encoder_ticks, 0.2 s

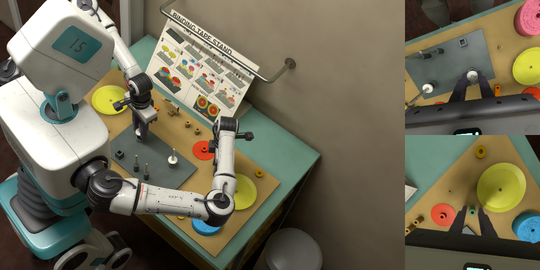R joints 77 44 -84 91 -99 87 86, 502 -242 43, 0 0 -100, -64 -77 0, 35. L joints 108 15 -115 110 -80 66 -90, 363 27 80, 0 0 -100, 0 100 0, 31. Torso joints 328. Base. Camera -263 -817 1574, 44 38 -82, 76 -64 11
2920,2554,1096,3079,918,3037,3021,35,3275,2215,744,3305,1143,2800,1020,31,328,0,0,2048

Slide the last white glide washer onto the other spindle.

2912,2553,1092,3076,911,3026,3020,35,3264,2207,724,3302,1124,2777,1028,28,329,0,0,2048
